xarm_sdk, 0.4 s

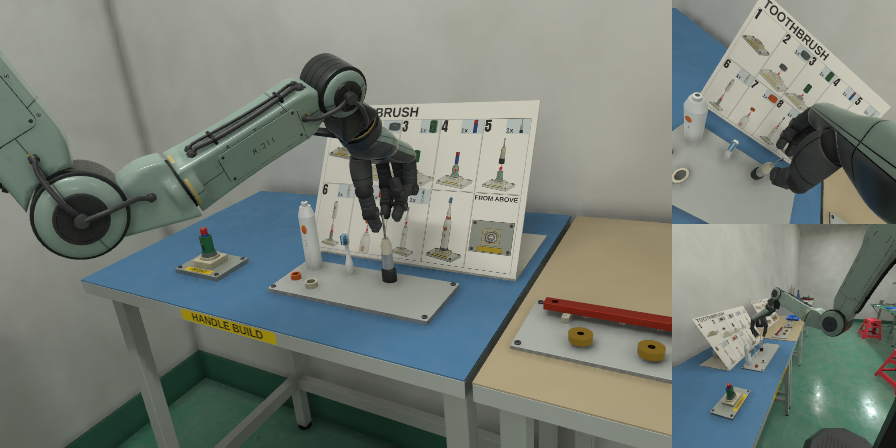R 642 -89 127, 0 0 -100, 97 25 0, 31, tips 20 32 149, 30 82 150, 8 81 150, -13 48 80. Camera 48 -705 445, 59 73 -35, 74 -66 -13
arm.set_servo_cartesian([642.5, -88.8, 127.4, 180.0, -0.2, 104.7])
arm.set_gripper_position(228)
arm.move_thumb(19.6, 31.5, 148.9)
arm.move_index(30.4, 82.4, 149.7)
arm.move_middle(7.7, 80.8, 149.7)
arm.move_ring(-13.4, 48.4, 80.1)

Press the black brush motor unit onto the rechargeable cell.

arm.set_servo_cartesian([641.6, -88.7, 78.3, 179.9, -0.2, 104.7])
arm.set_gripper_position(131)
arm.move_thumb(19.6, 37.6, 148.9)
arm.move_index(30.4, 75.9, 149.7)
arm.move_middle(7.7, 72.6, 149.8)
arm.move_ring(-13.4, 47.6, 79.6)
